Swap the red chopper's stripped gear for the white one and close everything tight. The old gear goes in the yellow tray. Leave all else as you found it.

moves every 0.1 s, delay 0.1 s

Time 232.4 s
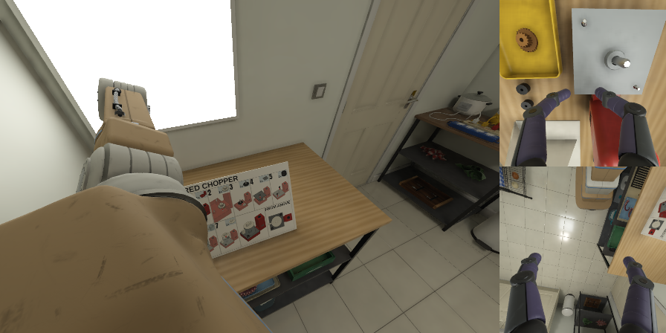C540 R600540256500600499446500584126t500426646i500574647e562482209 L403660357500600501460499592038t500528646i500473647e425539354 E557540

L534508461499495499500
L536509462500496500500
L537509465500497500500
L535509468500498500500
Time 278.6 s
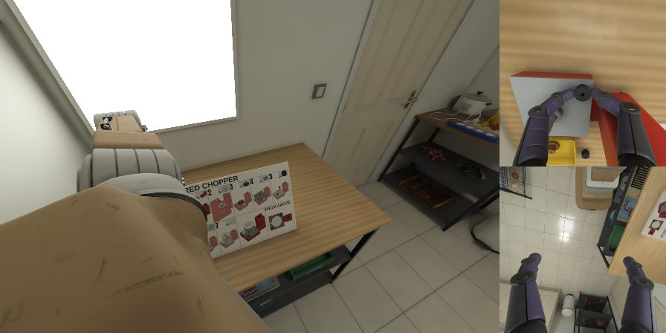C540 R600540256500600500446500584126t500426646i500574647e562482209 L393665384500600500588500548024t500520646i500479647e420554349 E557540

L499498498500441500500t500502500
L500498498500439500500t500502500
L500497498500439500500
L500497498500438500500
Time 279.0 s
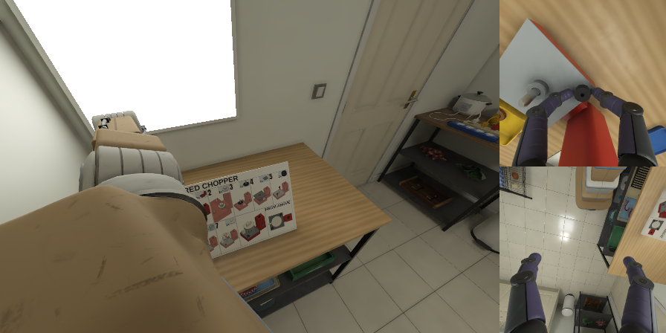C540 R600540256500600499446500584126t500426646i500574647e562482209 L393665384500600500524500597030t500523646i500477647e419554348 E557540

L500498498500440500500i500499500
L500498497500444500500
L500497498500463500500
L500497498
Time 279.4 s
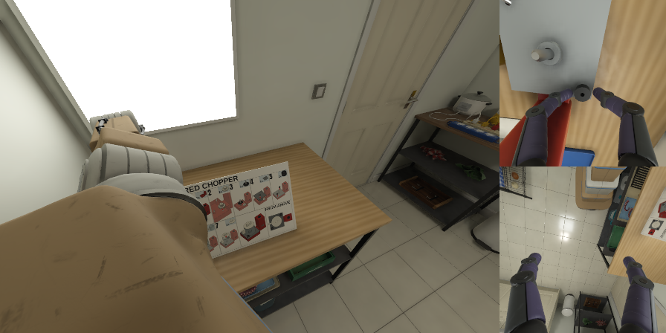C540 R600540256500600499446500584126t500426646i500574647e562482209 L393665384500600500442500581032t500524646i500476647e419554348 E557540

hold
hold
Lt500495500i500505500
hold
Lt500495500i500505500
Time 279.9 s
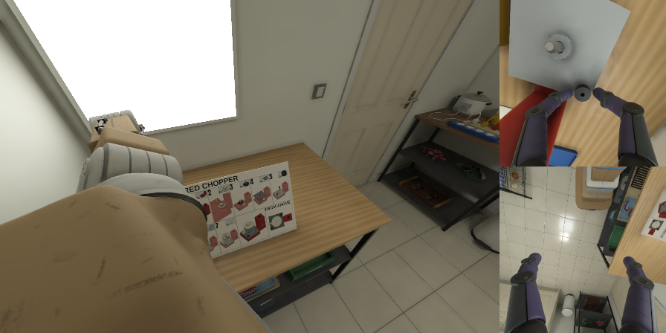C540 R600540256500600499446500584126t500426646i500574647e562482209 L393665384500600500432501573030t500523646i500477647e419554348 E557540

Lt500495500i500505500
Lt500499500i500506500
Lt500492497i500512496
Lt500484493i500523489
Lt500478489i500531483
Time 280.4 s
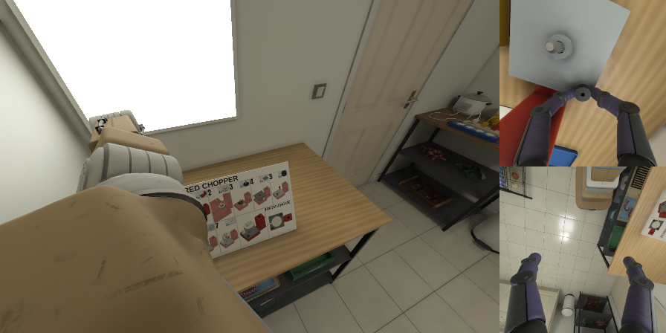C540 R600540256500600500446500584126t500426646i500574647e562482209 L393665384500600500432501573020t500519646i500482647e419554348 E557540

L500497498501503500500i500530484
L500497498501522500500t500478490i500530484
L500497498500543500500
L500497498500553500500
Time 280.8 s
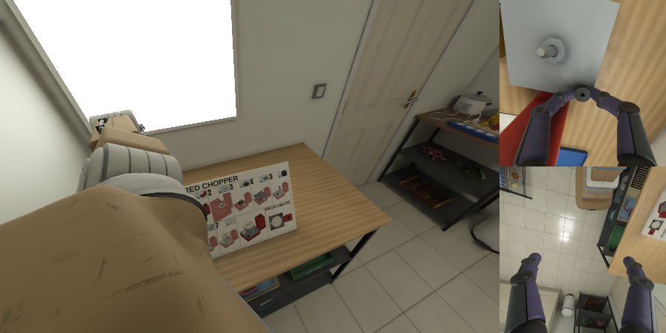C540 R600540255500600499446500584126t500426646i500574647e563482208 L393665383500600500449500586018t500518645i500483646e419554348 E557540

L500497498501556500500
L500497498501554500500
L500497498500555500500
L500497498500555500500
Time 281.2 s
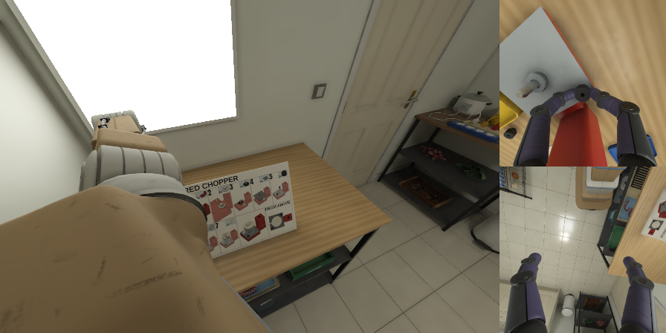C540 R600540255500600499446500584126t500426646i500574647e563482208 L393665383500600500527500596018t500518645i500483646e419554348 E557540

L500497498501555500500
L500497498501555500500
L500497498501552500500
L500497499500533500500
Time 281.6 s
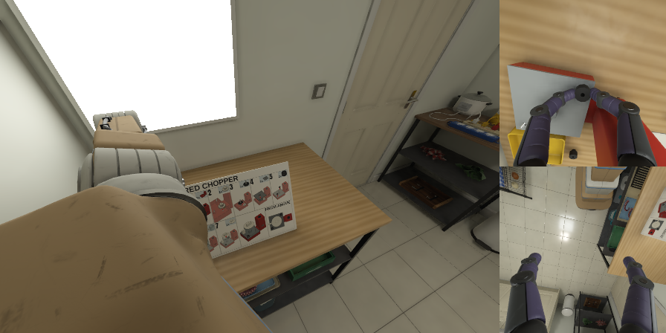C540 R600540255500600499446500584126t500426646i500574647e563482208 L393665383500600500588500548018t500518645i500483646e420554349 E557540

L500497499500513500500
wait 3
Lt500484493i500524489
L500497498500499500500t500494498i500509497
L500497498500493500500t500501500i500499500
